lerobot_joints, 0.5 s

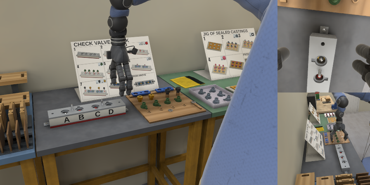R joints 117 26 -114 111 -71 17 13, 705 -70 128, 1 0 -100, -94 35 -1, 113, tips 0 -71 177, 15 65 178, -15 64 178. Torso joints 639. Camera -52 579 520, 65 -65 -39, -71 -70 0
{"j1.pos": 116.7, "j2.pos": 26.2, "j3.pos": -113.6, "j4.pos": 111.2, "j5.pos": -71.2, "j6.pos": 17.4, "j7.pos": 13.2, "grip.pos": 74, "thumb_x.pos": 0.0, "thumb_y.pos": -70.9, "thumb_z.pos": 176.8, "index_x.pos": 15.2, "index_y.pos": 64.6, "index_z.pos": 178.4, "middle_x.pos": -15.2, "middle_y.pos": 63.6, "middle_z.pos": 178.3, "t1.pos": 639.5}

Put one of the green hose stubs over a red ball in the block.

{"j1.pos": 120.1, "j2.pos": 38.4, "j3.pos": -116.7, "j4.pos": 121.0, "j5.pos": -72.5, "j6.pos": 16.0, "j7.pos": 8.3, "grip.pos": 51, "thumb_x.pos": 0.0, "thumb_y.pos": -55.0, "thumb_z.pos": 176.8, "index_x.pos": 15.2, "index_y.pos": 43.3, "index_z.pos": 178.4, "middle_x.pos": -15.2, "middle_y.pos": 41.5, "middle_z.pos": 178.2, "t1.pos": 639.2}
